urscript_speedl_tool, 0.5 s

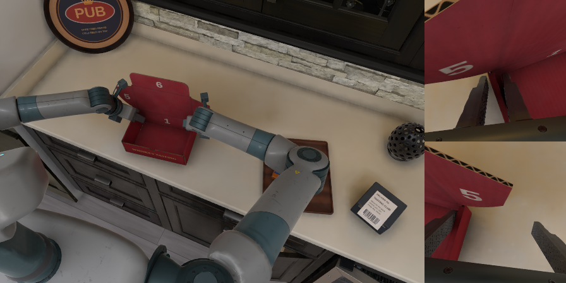R -18 1083 710, 5 89 46, 99 1 -13, 128. L -294 1112 784, 28 89 36, 88 -9 -46, 25. Base. Camera 1151, 0 85 52, 100 1 0

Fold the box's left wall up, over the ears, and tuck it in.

speedl(in_tool([0.000, -0.022, -0.002, 0.00, 0.00, 0.00]), a=5) # right
rq_move(0) # right
speedl(in_tool([-0.001, 0.001, -0.005, 0.00, 0.00, 0.00]), a=5) # left
rq_move(172) # left
set_base([0.000, 0.000, 0.000])
